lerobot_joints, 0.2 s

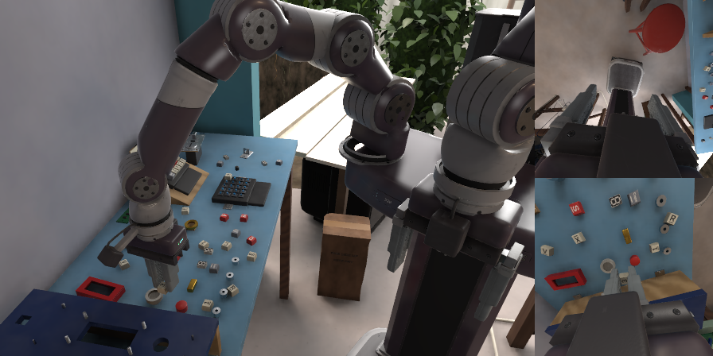R joints 20 43 21 82 1 35 135, 482 -343 70, 0 1 -100, -41 91 1, 17. L joints -26 6 7 122 0 44 26, 332 57 250, 0 0 -100, 0 -100 0, 94. Torso joints 737. Base. Camera 690 123 585, -61 -59 -53, -69 72 -1
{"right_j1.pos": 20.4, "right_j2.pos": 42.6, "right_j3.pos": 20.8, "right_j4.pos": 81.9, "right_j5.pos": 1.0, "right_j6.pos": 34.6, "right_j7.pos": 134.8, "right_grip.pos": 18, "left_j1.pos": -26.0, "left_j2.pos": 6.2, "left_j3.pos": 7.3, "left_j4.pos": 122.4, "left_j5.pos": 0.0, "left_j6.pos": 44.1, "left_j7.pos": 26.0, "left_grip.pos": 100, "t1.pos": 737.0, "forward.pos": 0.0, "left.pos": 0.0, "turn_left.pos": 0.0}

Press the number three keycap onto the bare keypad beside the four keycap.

{"right_j1.pos": 27.0, "right_j2.pos": 37.1, "right_j3.pos": 24.2, "right_j4.pos": 89.1, "right_j5.pos": 0.1, "right_j6.pos": 29.6, "right_j7.pos": 127.9, "right_grip.pos": 13, "left_j1.pos": -26.0, "left_j2.pos": 6.2, "left_j3.pos": 7.3, "left_j4.pos": 122.4, "left_j5.pos": 0.0, "left_j6.pos": 44.1, "left_j7.pos": 26.1, "left_grip.pos": 100, "t1.pos": 737.1, "forward.pos": 0.0, "left.pos": 0.0, "turn_left.pos": 0.0}
